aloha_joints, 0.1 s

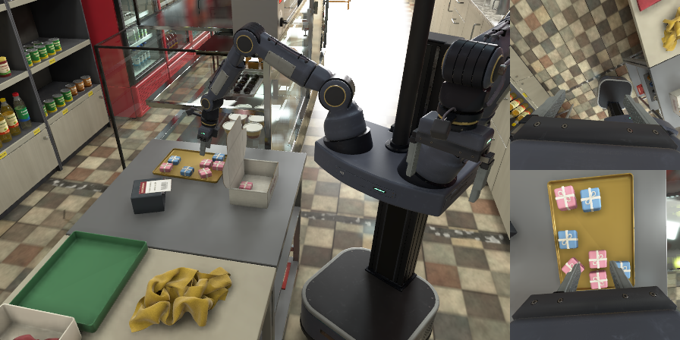R joints 60 46 -15 81 15 23 -21, 261 -694 792, 12 -19 -98, -86 -50 -1, 54. L joints -2 15 -5 72 -19 92 -3, 463 322 1209, 0 0 -100, 0 -100 0, 110. Torso joints 565. Base. Camera 1152 550 1661, -57 -61 -54, -71 70 -3
[-0.043, 0.269, -0.081, 1.261, -0.327, 1.599, -0.046, 1.00, 1.044, 0.800, -0.264, 1.418, 0.261, 0.402, -0.368, 0.49, 0.565, 0.000, 0.000, 0.000]

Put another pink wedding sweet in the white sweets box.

[-0.043, 0.269, -0.081, 1.261, -0.328, 1.599, -0.046, 1.00, 1.070, 0.832, -0.243, 1.411, 0.270, 0.354, -0.384, 0.49, 0.565, 0.000, 0.000, 0.000]
